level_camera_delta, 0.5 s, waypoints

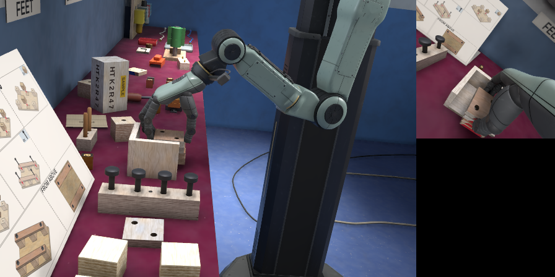R -55 396 1049, 0 100 0, -100 0 -4, 72, tips 20 10 149, 27 100 150, 5 101 150, -16 100 145. Base. Camera 478, 4 35 94, 99 -11 0

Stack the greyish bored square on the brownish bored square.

R500500500500500500514t500494500i500508500m500508500r500508500 B500500500
